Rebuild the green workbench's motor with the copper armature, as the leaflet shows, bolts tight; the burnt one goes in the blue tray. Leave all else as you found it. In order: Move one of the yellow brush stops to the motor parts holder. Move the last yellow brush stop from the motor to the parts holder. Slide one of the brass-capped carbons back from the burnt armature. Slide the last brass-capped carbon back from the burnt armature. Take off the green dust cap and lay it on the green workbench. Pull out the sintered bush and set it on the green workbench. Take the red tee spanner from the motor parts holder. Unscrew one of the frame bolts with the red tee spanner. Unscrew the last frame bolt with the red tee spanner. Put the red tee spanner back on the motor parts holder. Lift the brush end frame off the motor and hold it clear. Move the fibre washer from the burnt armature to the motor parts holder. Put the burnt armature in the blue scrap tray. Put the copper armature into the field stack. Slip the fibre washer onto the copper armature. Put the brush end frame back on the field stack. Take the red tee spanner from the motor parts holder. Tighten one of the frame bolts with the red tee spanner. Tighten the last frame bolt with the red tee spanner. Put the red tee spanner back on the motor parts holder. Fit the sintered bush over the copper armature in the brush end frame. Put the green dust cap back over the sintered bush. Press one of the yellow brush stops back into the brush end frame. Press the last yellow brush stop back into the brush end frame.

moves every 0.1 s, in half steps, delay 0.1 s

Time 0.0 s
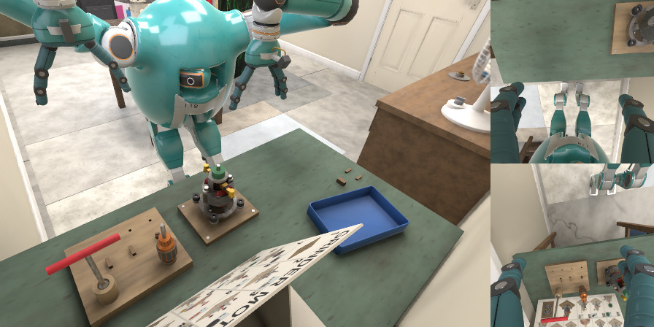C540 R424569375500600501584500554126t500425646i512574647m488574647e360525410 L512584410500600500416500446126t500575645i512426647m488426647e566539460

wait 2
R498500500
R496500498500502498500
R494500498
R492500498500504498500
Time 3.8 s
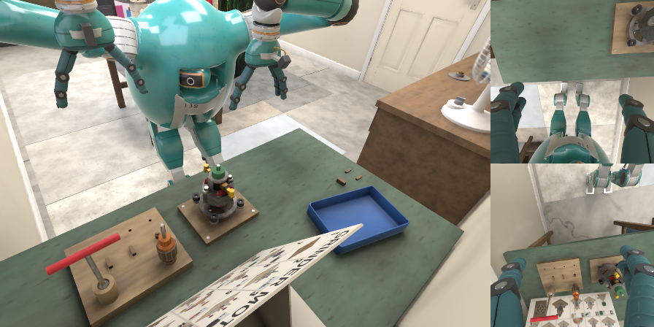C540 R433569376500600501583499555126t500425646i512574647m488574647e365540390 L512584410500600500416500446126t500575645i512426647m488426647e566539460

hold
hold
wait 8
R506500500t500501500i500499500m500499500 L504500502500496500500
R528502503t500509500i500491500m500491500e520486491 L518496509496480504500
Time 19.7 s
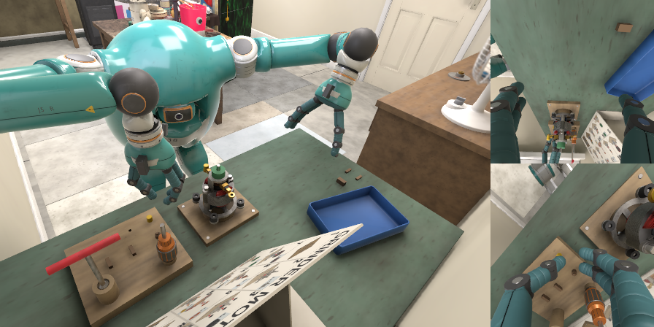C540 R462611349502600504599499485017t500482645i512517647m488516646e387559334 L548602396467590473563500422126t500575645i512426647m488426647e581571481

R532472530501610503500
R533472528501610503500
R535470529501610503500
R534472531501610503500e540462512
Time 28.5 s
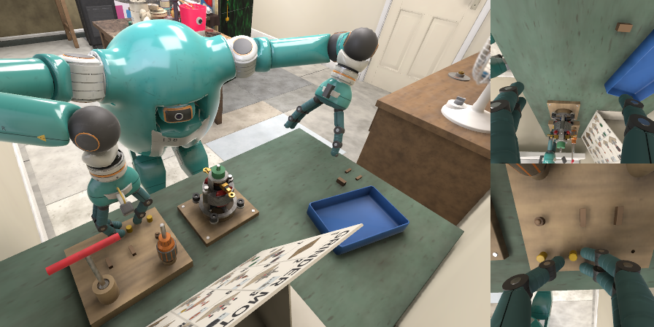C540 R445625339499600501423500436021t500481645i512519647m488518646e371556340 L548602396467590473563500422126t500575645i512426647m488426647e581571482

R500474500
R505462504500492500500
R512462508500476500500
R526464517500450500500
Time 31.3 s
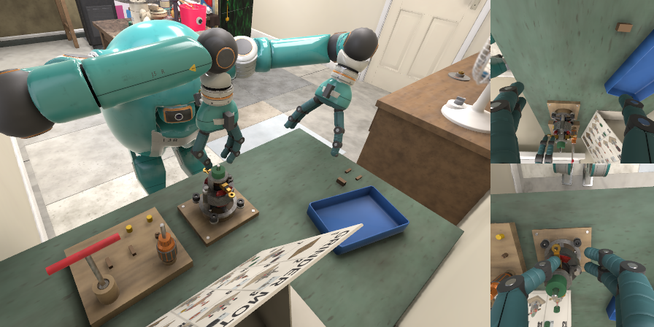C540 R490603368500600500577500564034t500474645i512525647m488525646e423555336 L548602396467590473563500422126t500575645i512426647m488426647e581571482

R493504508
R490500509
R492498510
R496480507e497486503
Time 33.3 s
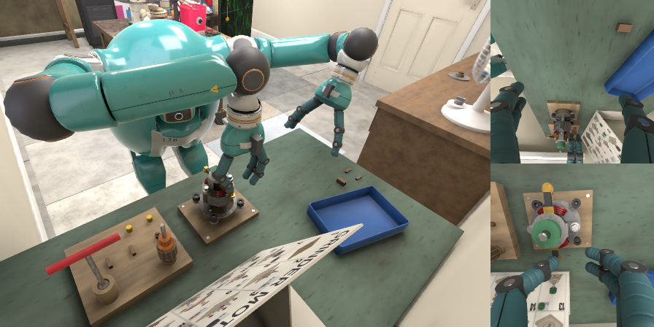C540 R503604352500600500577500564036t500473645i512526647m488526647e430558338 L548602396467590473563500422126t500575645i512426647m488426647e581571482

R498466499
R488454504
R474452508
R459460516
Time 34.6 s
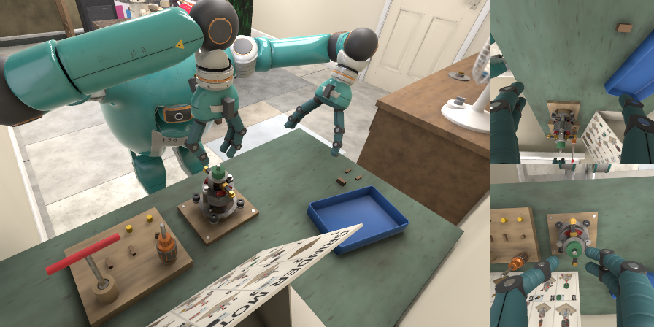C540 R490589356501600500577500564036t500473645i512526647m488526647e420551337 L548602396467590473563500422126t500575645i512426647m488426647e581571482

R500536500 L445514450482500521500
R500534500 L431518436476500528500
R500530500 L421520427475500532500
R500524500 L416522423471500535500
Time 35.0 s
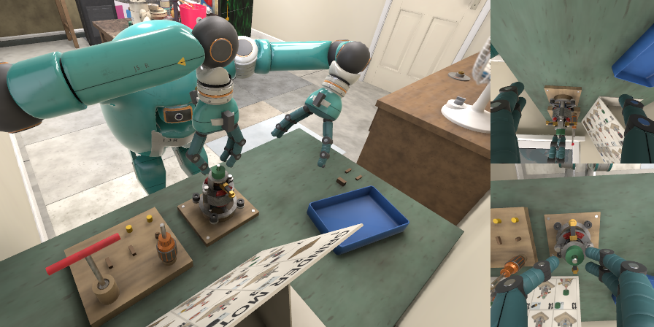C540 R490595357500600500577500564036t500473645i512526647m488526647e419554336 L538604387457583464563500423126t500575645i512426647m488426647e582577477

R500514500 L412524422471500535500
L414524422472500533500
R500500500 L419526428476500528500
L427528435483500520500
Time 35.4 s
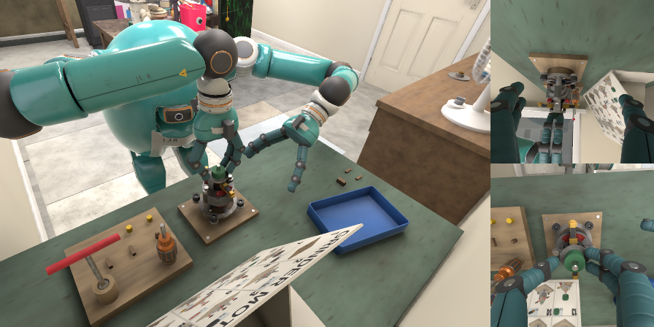C540 R490600357500600500577500564036t500473645i512526647m488526647e419556335 L517609368437558449563500422126t500575645i512426647m488426647e581592466

L443526451490500511500
L462518468
L482510485
L495504496
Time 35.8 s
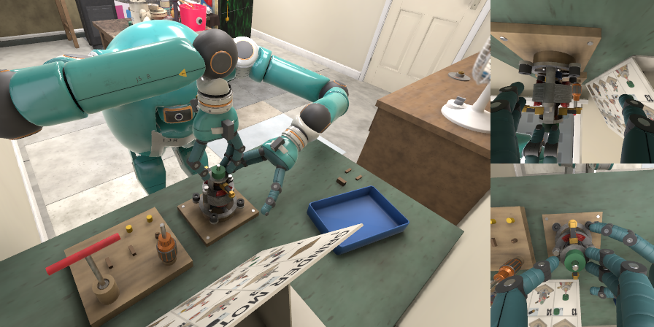C540 R490600357500600500577500564036t500473645i512526647m488526647e419556335 L504613357431547444563500422126t500575645i512426647m488426647e577602455

hold
hold
Rt500505500i500495500m500495500 L499506497
L497512497
Ri500495500m500495500 L497514497
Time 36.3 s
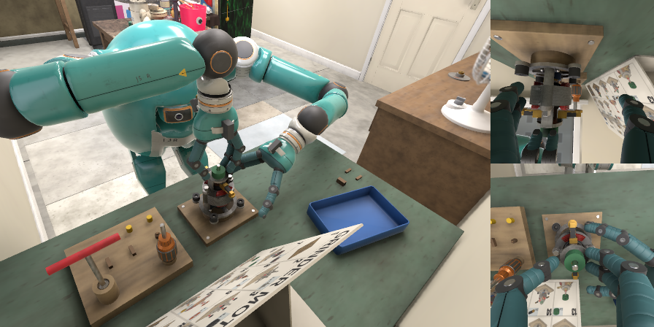C540 R490599357500600500577500564034t500474645i512525647m488525647e419556335 L503614356431547444563499422126t500575645i512426647m488426647e577603454

Rt500505500i500495500m500495500 L500514500
Rt500504500i500495500m500499500 L500512500
Rt500504500i500494500m500501500 L500510500
Rt500502500i500500499
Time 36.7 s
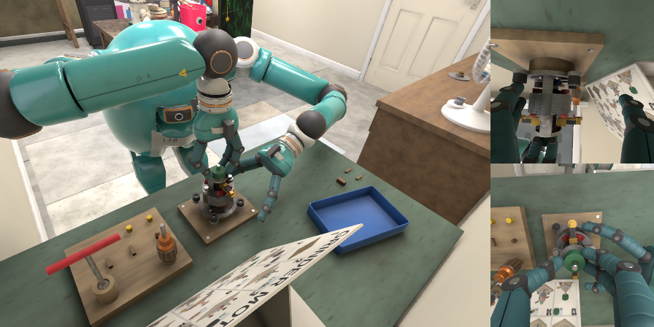C540 R490599357501600500577500564024t500480645i512520647m488521647e419556335 L503617356431546444563500422126t500575645i512426647m488426647e576604454

Rt500508497i500492497m500491497
Rt500515494i500487495m500486496
Rt500513495m500487497
Rt500515494i500486495m500487496
Rt500517492i500485494m500485495
R501498498t500518492
R501494498t500520490i500483493m500483493
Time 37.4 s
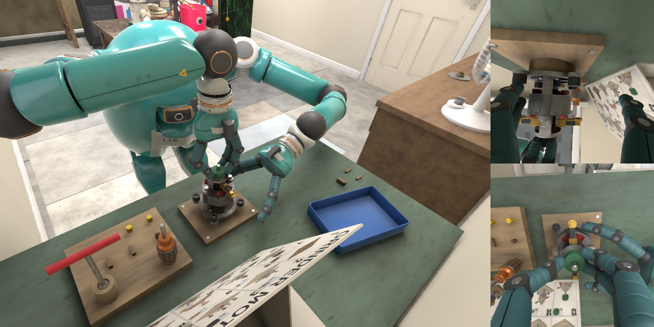C540 R490600357500600500577500564019t500482645i512518646m488520646e419556335 L503617356431546444563501422126t500575645i512426647m488426647e576604454

R501490498t500523489i500480492m500481492
R500486500t500524488i500479492m500479492
R500488500
R500486500i500480492
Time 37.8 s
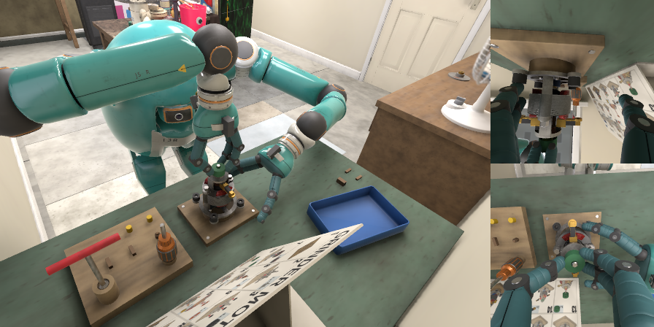C540 R490597357501600500577500564018t500483644i512517646m488520646e419555336 L503617356431546444563501422126t500575645i512426646m488426647e576604454

R500490500
hold
hold
L513490511499500496500
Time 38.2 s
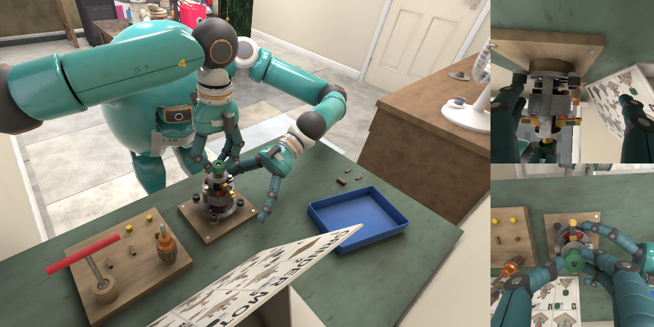C540 R490596357500600500577500564018t500483644i512517646m488520646e420554336 L503617356431546444563501422126t500575645i512426646m488426647e576604454

R500496500 L530474525503500492500
R500474500 L550466544509500486500
R501452503500498500500 L566470560516500478500
R506454513499488502500e514472513 L581472572522500474500
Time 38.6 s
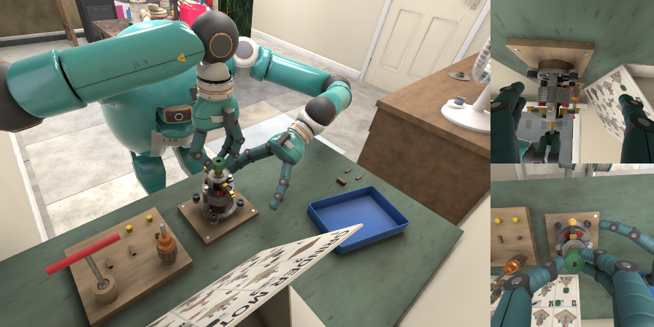C540 R490592356501600500577499564018t500483644i512517646m488520646e420553336 L512612363435555447563500423126t500575645i512426647m488426647e579598459

R514472526499476502500e520468517 L589472579525500470500
R523500539500462500500e526480515 L593472582527500469500
R530526550500452500500e534498512 L591474581527500469500
R533554558500446500500 L586474576525500470500
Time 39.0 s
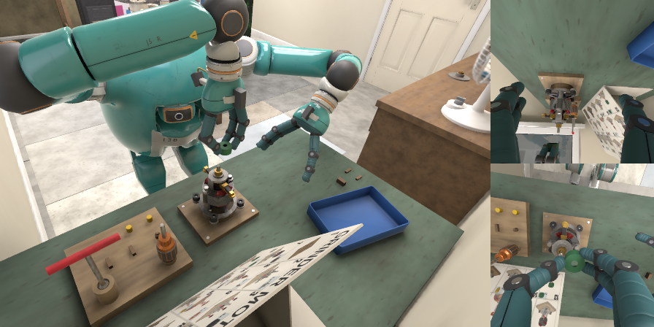C540 R494588363500600500561500579018t500483644i512517646m488520646e424548339 L531607381450576459564500423126t500575645i512426647m488426647e582583473

R535574560500442500500 L578474569524502472500
R533588553500448500500 L562482553520502479500
R527596545500456500500 L543488536513500486500
R523600539500460500500e537552502 L521494518507500492500
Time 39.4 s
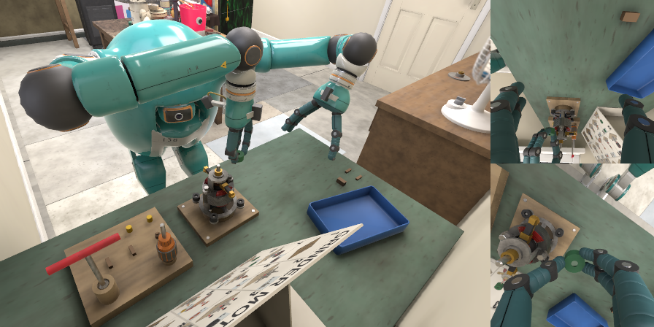C540 R501605375499600500525500597018t500483644i512517646m488520646e434555341 L547603394465589471563500422126t500575645i512426647m488426647e581573481

R519598536501464498500e534546505
R514586526501476498500e525554502 Le500498500
R509570516500486500500e517552499
R504550508e509538499
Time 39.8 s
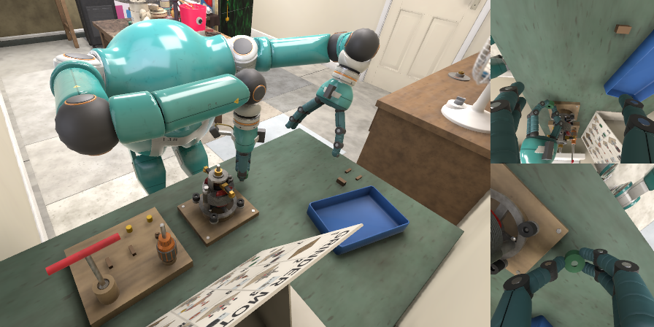C540 R505625382499600500502500600018t500483644i512517646m488520646e442566341 L549602396467590473563500422126t500575645i512426647m488426647e581571482

R501528503501498498500
R500512500
hold
hold
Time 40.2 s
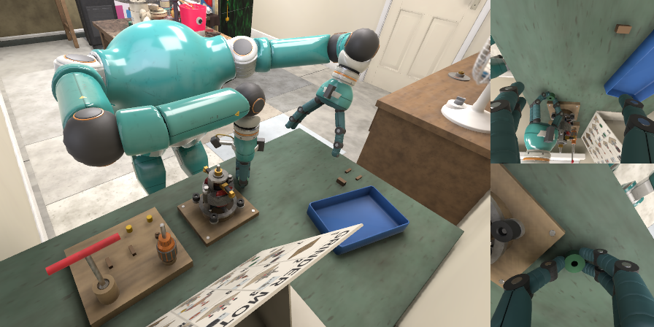C540 R505631383500600500500500600018t500483644i512517646m488520646e443572341 L549602396467590473563500422126t500575645i512426647m488426647e581572482

Rt500518492i500485494m500484494
Rt500506498i500495499m500494499
Rt500499500i500501500m500501500
Rt500498500i500502500m500502500
Rt500498500i500503500m500503500
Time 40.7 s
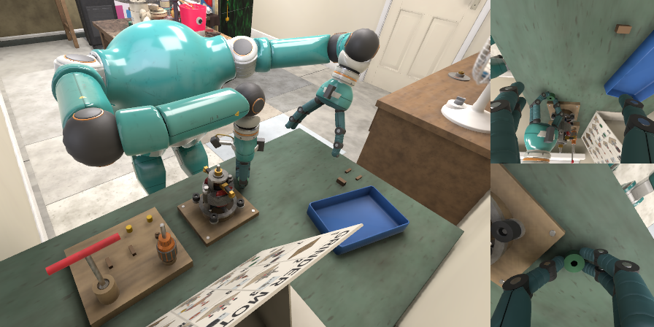C540 R505631383500600500500500600022t500480645i512519647m488521647e443572341 L549602396467590473563500422126t500575645i512426647m488426647e581572482

Rt500497500i500504500m500504500
hold
Rt500497500i500503500m500502500
Rt500497500i500502500
hold
R500496500i500501500
R500480500t500499500
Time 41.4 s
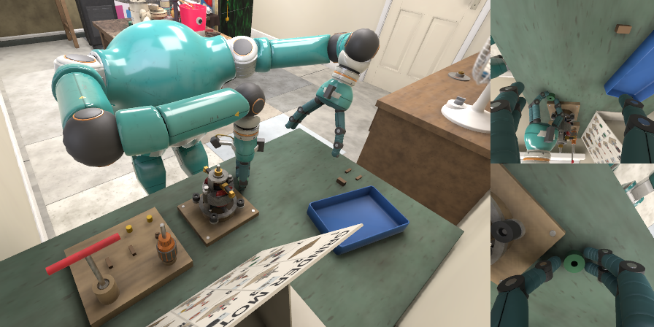C540 R505631383500600500500500600031t500476645i512524647m488525647e443572341 L549602396467590473563500422126t500575645i512426647m488426647e581572482

R499456497500502500500
R494432487500512500500
R487414477500522500500
R482402466500530500500e471440499
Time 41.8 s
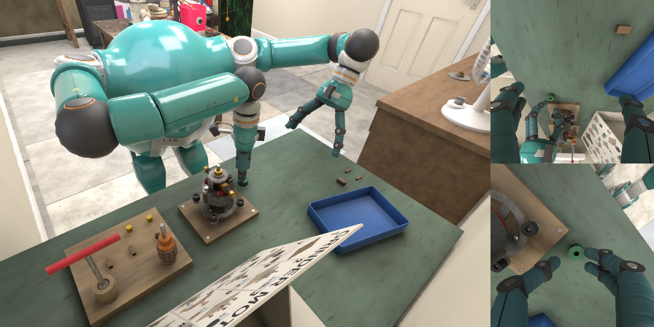C540 R504620381500600500506500600032t500475645i512524647m488525647e441567341 L549602396467590473563500422126t500575645i512426647m488426647e581572482

R477398461499536502500
R473400455501544503500
R469408447502552501500
R464430437500560500500 L500500500
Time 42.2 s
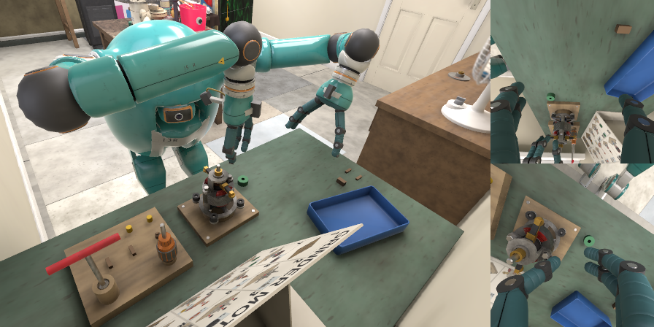C540 R499598372500600501536500593032t500475645i512524647m488525647e434555340 L549602396467590473563500422126t500575645i512426647m488426647e581572482

R460454432499564502500e444472492
R465478440499556502500e452482492
R473496455500544500500
R487502475500524500500
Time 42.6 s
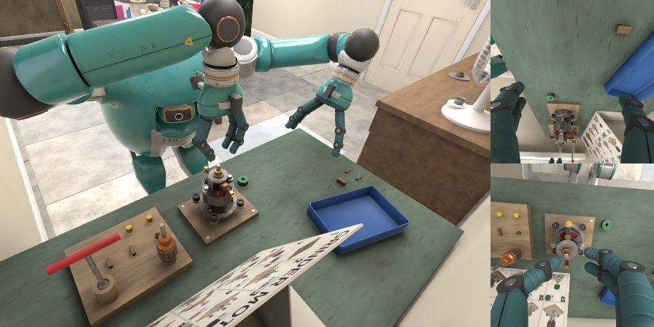C540 R491589358500600500572500569032t500475645i512524647m488525647e422549338 L549602396467590473563500422126t500575645i512426647m488426647e581572482

hold
hold
hold
R500518500t500503500i500496500m500496500
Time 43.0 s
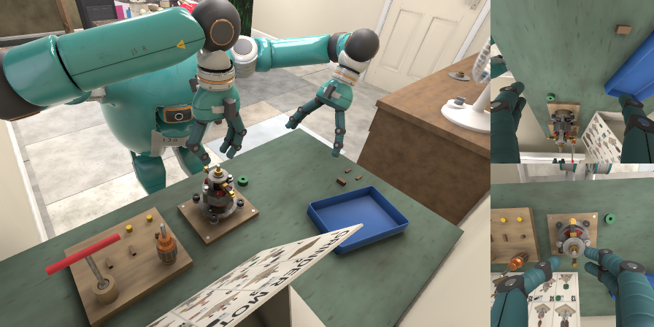C540 R490589356500600500577500564032t500475645i512524647m488525647e420549338 L549602396467590473563500422126t500575645i512426647m488426647e581572482

R500532500i500497499m500497499
R500536500t500511497i500490498m500491498
R499532502t500502500i500498500m500498500
R500530500t500510497i500491498m500491498
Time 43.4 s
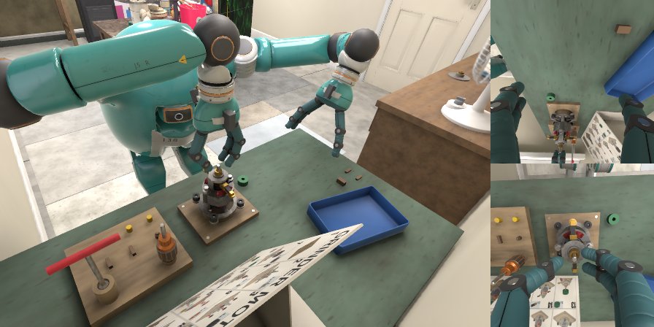C540 R490595356500600500576500564021t500481644i512519646m488520645e420552337 L549602396467590473563500422126t500575645i512426647m488426647e581572482

R500524500t500496502i500503501m500502501
R500514500
hold
hold
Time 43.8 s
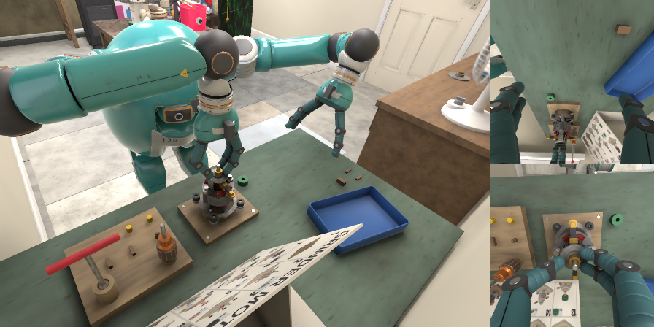C540 R490600356500600500576500564022t500480645i512519646m488519646e419555336 L549602396467590473563500422126t500575645i512426647m488426647e581572482

R500500500
Rt500504500i500496500m500496500
Rt500505500
Rt500505500i500495500m500496500
Rt500505500i500495500m500496500
Rt500505500i500495500m500496500
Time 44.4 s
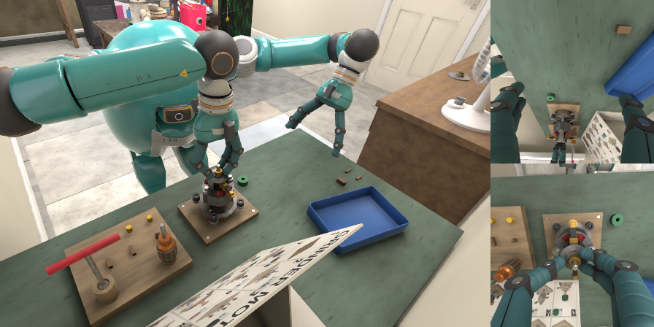C540 R490600356500600500576500564018t500482646i512517646m488517646e419555336 L549602396467590473563500422126t500575645i512426647m488426647e581572482

Rt500505500i500495500m500496500
Rt500505500i500495500m500495500
Rt500501500i500499500m500499500
Rt500503499i500497499m500497499
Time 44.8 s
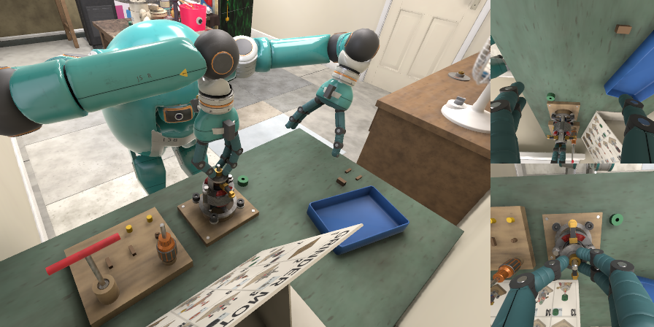C540 R490600357500600500576500564009t500487646i512513647m488514647e419555336 L549602396467590473563500422126t500575645i512426647m488426647e581572482

Rt500505497i500495498m500496498
hold
Rt500506498i500494498m500494498
Rt500505499
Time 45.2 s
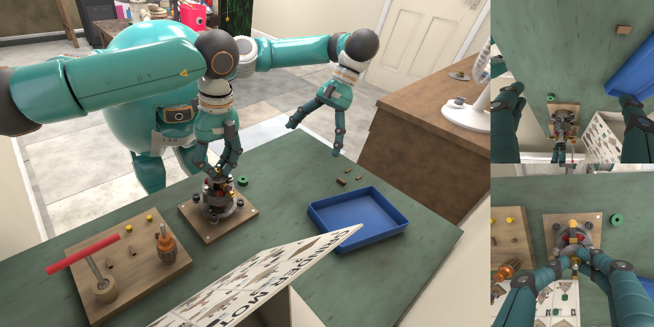C540 R490600357500600500576500564008t500489645i512513647m488514647e419555336 L549602396467590473563500422126t500575645i512426647m488426647e581572482

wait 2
R500486500
R500466500
R500448500e501470511
R502444501
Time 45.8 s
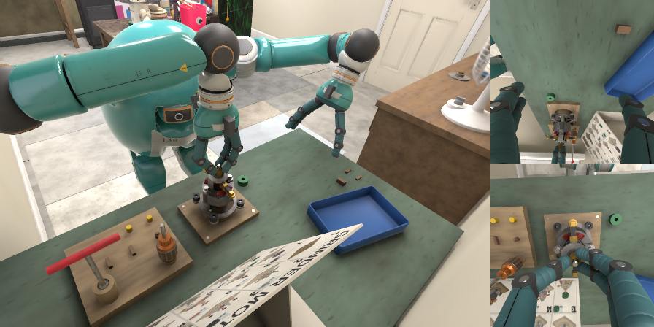C540 R490596356500600500576500564006t500489646i512512647m488513647e420553336 L549602396467590473563500422126t500575645i512426647m488426647e581572482

R510458501
R525482502t500506498
R544514502
R560540503
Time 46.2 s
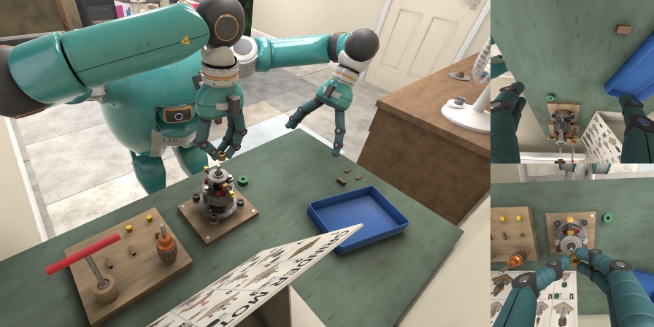C540 R493588357500600501576500565006t500489646i512512647m488513647e423549339 L549602396467590473563500422126t500575645i512426647m488426647e581572482

R568566504
R569582502498500499500e556534510
R569590502
R566590503
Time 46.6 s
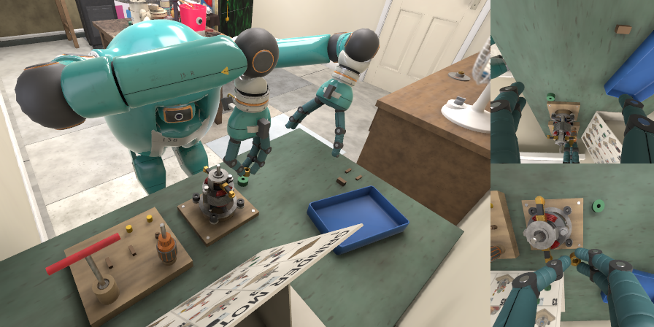C540 R507601357499600500576501564006t500490646i512512647m488513647e435555341 L549602396467591473563500422126t500575645i512426647m488426647e581572482

R564588503
R561584502
R546574503
R527562503e524530510
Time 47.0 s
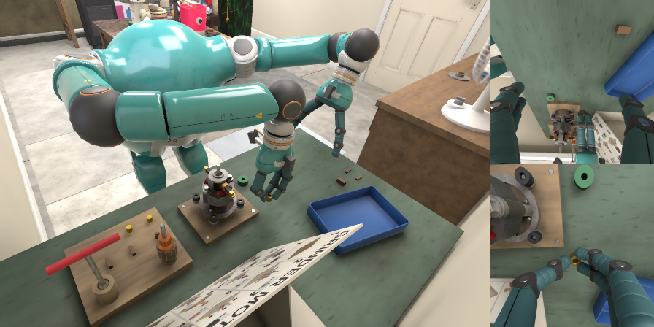C540 R521620358499600500576501564006t500490646i512512647m488513647e448565345 L549602396467591473563500422126t500575645i512426647m488426647e581572482

R511544499e508516503
R503528499
R500514500
hold
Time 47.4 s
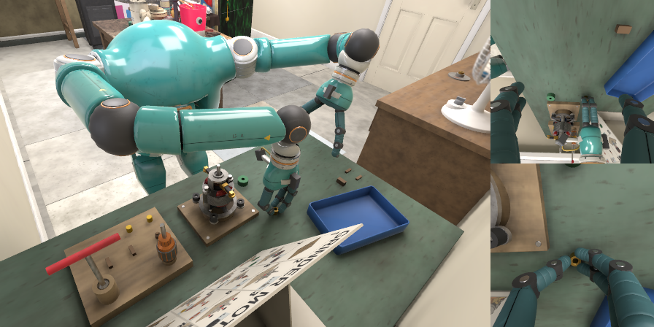C540 R524630358499600500576501564005t500490646i512511647m488513647e451570346 L549602396467590473563500422126t500575645i512426647m488426647e581572482

R500504500
Ri500498499m500496499
R500500500
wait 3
R500500500
hold
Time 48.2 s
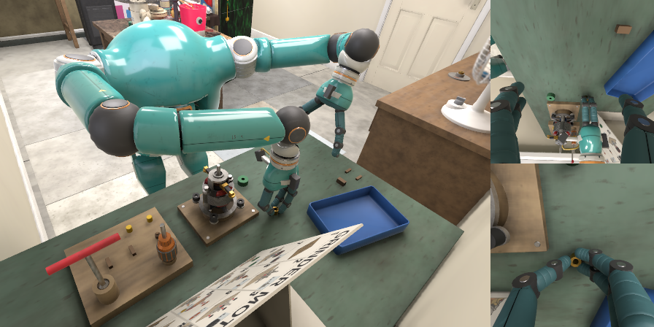C540 R525630358500600500576500564006t500490646i512512646m488513647e451570346 L549602396467590473563500422126t500575645i512426647m488426647e581572482

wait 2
Rt500506497
R500502500500506500500t500503499i500499500m500498500
R500504500500512500500t500499500i500501500m500501500
R500504500500514500500t500498500i500502500m500502500
R500500500500514500500t500497500i500503500m500503500
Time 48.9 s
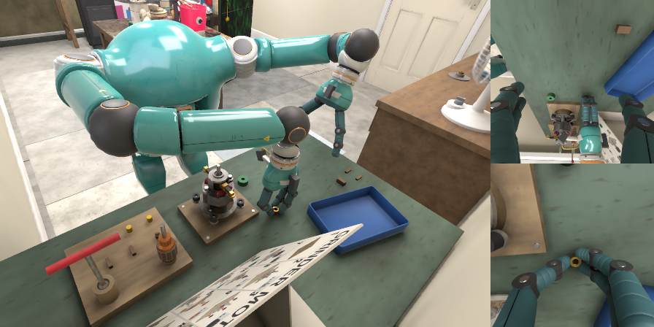C540 R525631358500600500580500560007t500489646i512512647m488515647e451570346 L549602396467590473563500422126t500575645i512426647m488426647e581572482

R500476500t500496500i500504500m500504500
R498446499t500490500i500509500m500508500
R488420492t500483500i500516500m500515499
R475404481t500477500i500522500m500521500e474446495
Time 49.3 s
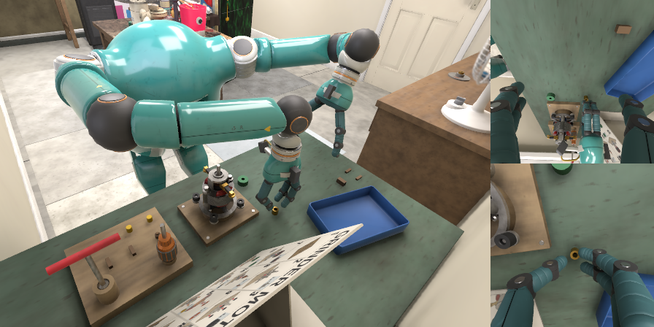C540 R524623358500600500583500556020t500482646i512518647m488520647e450568346 L549602396467590473563500422126t500575645i512426647m488426647e581572482

R461398472t500474500i500526500m500526500
R447402463t500472500i500528500m500528500
R430422451t500474499i500527499m500526499
R415444440502502501500t500482499i500517499m500516499
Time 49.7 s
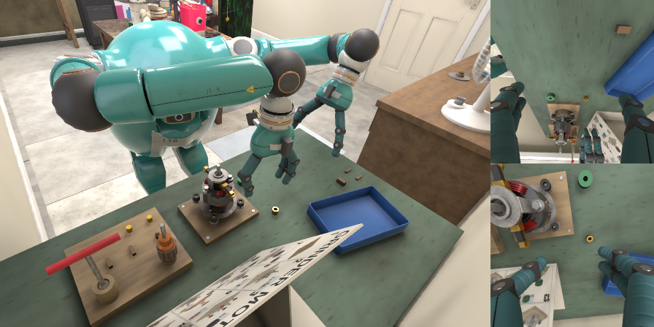C540 R514601351500600499583500556080t500451646i512548647m488549648e442557344 L549602396467590473563500422126t500575645i512426647m488426647e581572482

R409460433e413482469
R405468430499502502500i500503500e412484474
R405470432e414490479
R404472429e415498484
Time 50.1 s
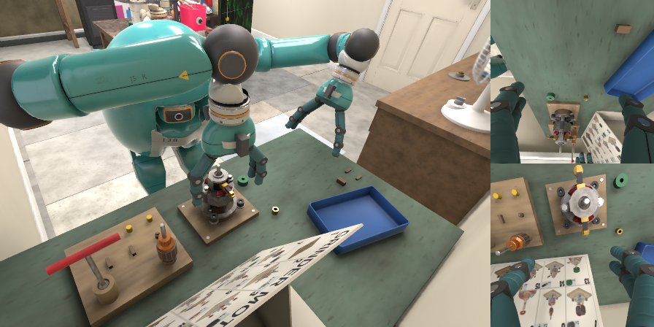C540 R494592336500600500584500555105t500438645i512561646m488561647e424553337 L549602396467590473563500422126t500575645i512426647m488426647e581572482

R404472429e419496490
R402474429e420486498
R402478429e420482505
R404486429500502500500e427494505
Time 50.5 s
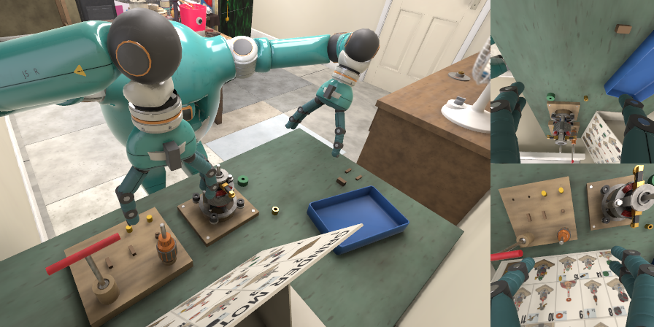C540 R473587320500600500584500555106t500438645i512561647m488561647e405551335 L549602396467590473563500422126t500575645i512426647m488426647e581572482

R405492430e433504505
R409498433e444508504
R427498448
R448500466
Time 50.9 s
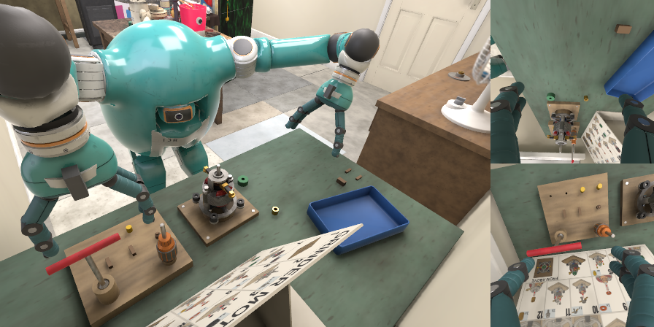C540 R452585306501600500584499554106t500438645i512561647m488561647e390551336 L549602396467590473563500422126t500575645i512426647m488426647e581572482

R474500483
R494500494
hold
R502500501
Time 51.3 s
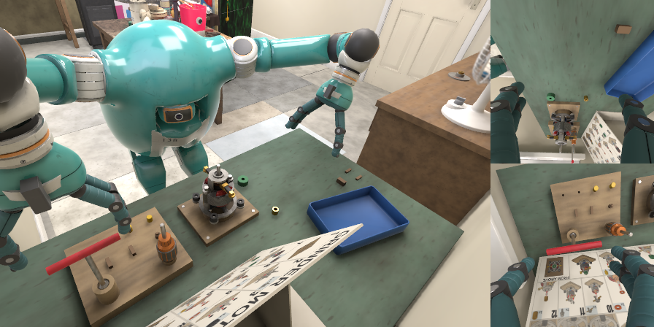C540 R447585302500600500584500554106t500438645i512561647m488561647e386552337 L549602396467590473563500422126t500575645i512426647m488426647e581572482

R500502500
R500514500499500502500
R500526500
R500528500499500502500
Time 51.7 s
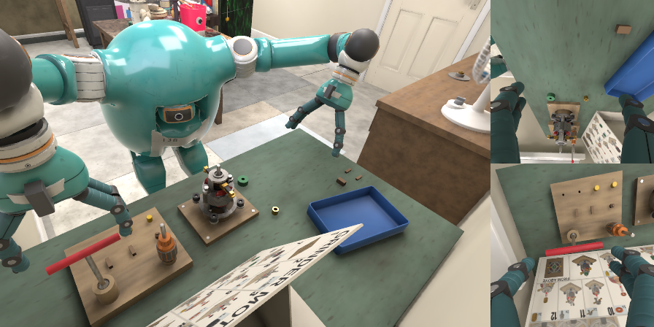C540 R448587302499600500584501554106t500438645i512561647m488561647e386552337 L549602396467590473563500422126t500575645i512426647m488426647e581572482

R500526500
R500526500
R501524498
R500514500
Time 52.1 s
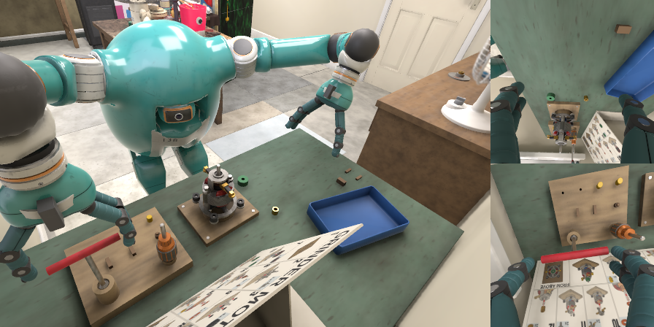C540 R447593302499600500584501554106t500438645i512561647m488561647e384555336 L549602396467590473563500422126t500575645i512426647m488426647e581572482

R500504500
hold
hold
Rt500511500i500492500m500492500
Rt500514500i500488500m500488500
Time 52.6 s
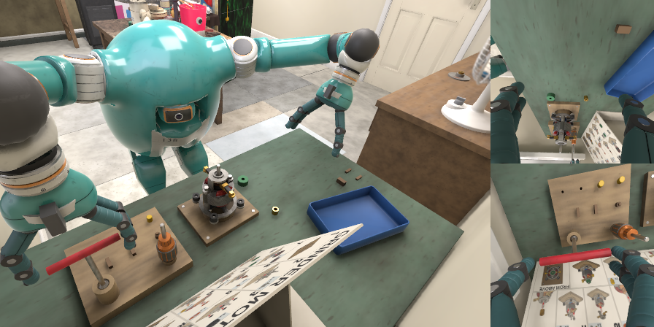C540 R447594302499600500584501554105t500438645i512561647m488561647e384555336 L549602396467590473563500422126t500575645i512426647m488426647e581572482

Ri500488500m500488500
Rt500500501i500501500m500488500
Ri500495501m500498500
Rt500511501i500486501m500492500
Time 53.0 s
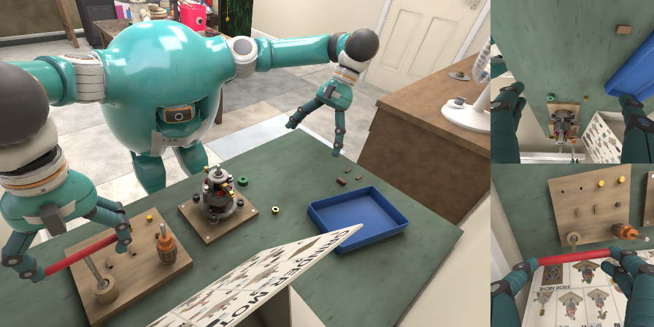C540 R447594302499600500584501554088t500446646i512556646m488547647e384555336 L549602396467590473563500422126t500575645i512426647m488426647e581572482

Rt500524499i500478500m500486500
Rt500528498i500477499m500483499
Rt500529497i500471498m500482498
Rt500530495i500466497m500487497
